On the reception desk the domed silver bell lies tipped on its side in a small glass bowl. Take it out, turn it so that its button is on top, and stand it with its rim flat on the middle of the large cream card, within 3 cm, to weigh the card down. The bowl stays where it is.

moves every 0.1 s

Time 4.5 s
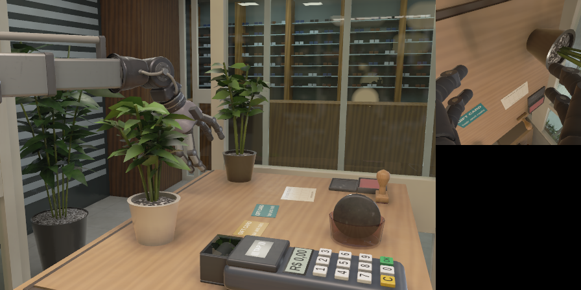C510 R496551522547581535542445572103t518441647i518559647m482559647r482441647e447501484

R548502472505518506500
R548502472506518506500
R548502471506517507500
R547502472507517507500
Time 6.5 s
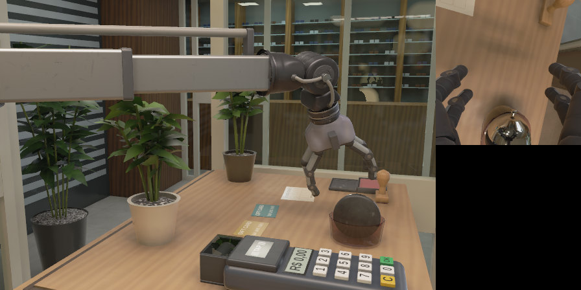C510 R566556472533589531594468490103t518441647i518559647m482559647r482441647e522501445

R500500500
R501500499
R504502494499502503500
R507504488498504506500
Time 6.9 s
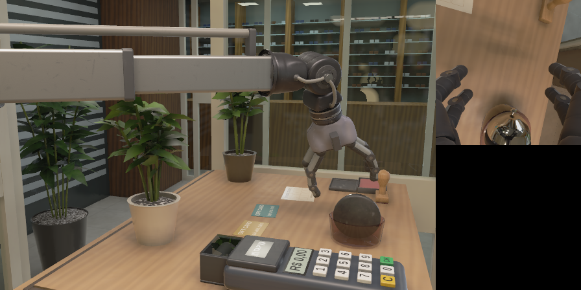C510 R567556471531590530595471489103t518441647i518559647m482559647r482441647e523501445

R510507481497507509500
R510509477495509511500
R508510476493509513500
R505509476492508513500
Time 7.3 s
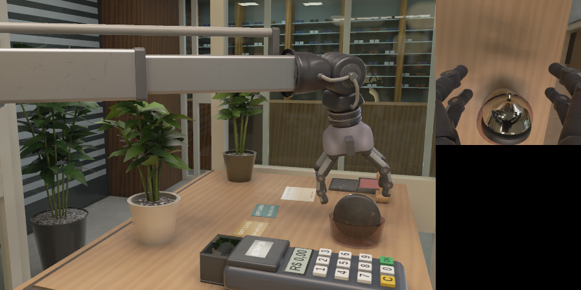C510 R570560461519596520597485479103t518441647i518559647m482559647r482441647e533501442

R502507478491508512500
R500506480490508511500
R498504483489507511500
R497503485490506510500
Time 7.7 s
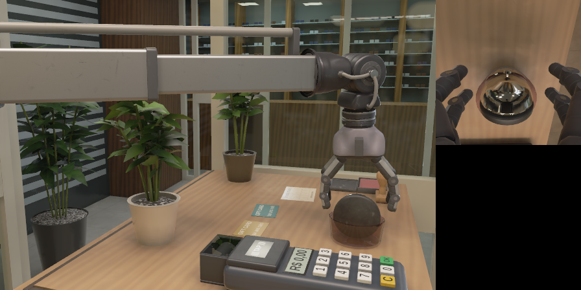C510 R570562453505600505595497470103t518441647i518559647m482559647r482441647e542501442

R497501489492504507500
R498500493495503504500
R499500497497502502500
hold
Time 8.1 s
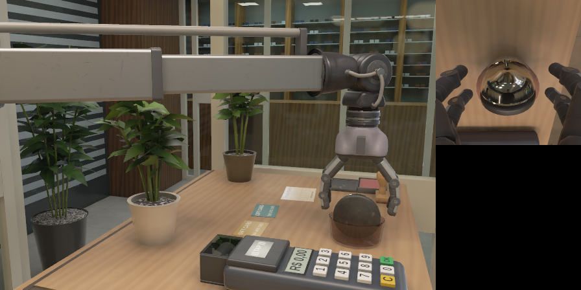C510 R569562450500600498594500467103t518441647i518559647m482559647r482441647e545501444

R500500500
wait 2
R500502500
R500504500
R500504500
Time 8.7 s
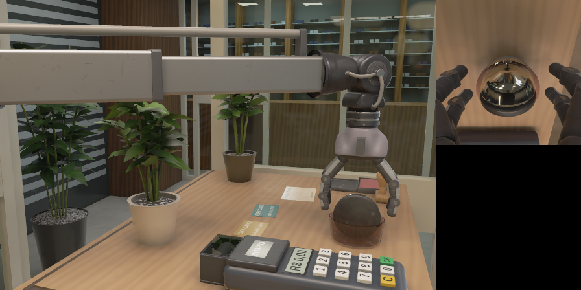C510 R569563450500600498594500467103t518441647i518559647m482559647r482441647e545502444

hold
hold
Rm500498500r500502500
Rm500483501r500517501
Rm500481502r500519502
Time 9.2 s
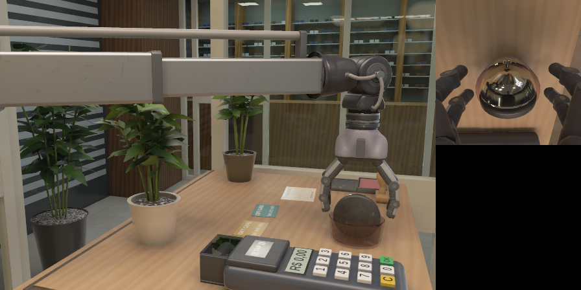C510 R569564450500600498594500467103t518441647i518559647m482555647r482445647e545502444

Rm500483502r500517502
Rm500486501r500515501
Rm500484500r500518500
Rm500484500r500517499
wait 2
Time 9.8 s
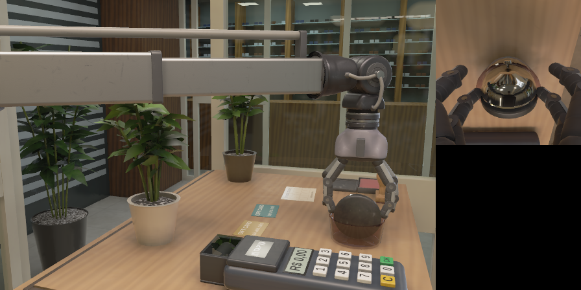C510 R569564450500600498594500467103t518440647i518559647m482546649r482455649e545502444

hold
R500499500
R500497500
R500496500
hold
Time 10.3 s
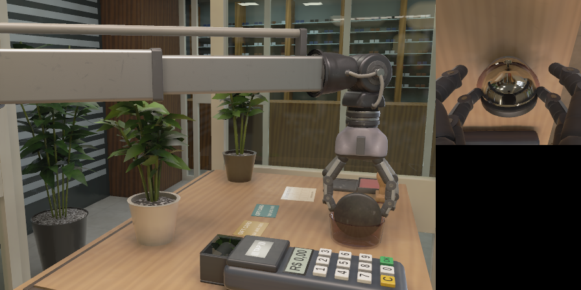C510 R569562450500600498594500467103t518440647i518559647m482546649r482455649e545501444

hold
hold
R500499498503500499500
R499499495507500498500
R497498491513500496500
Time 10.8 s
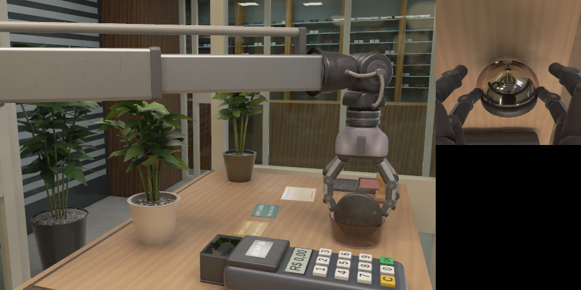C510 R569562449501600503594500467103t518440647i518559647m482546649r482455649e544501441

R496497489516499495500
R495493488518500494500
R496490489518500494500
R496488492517502492500
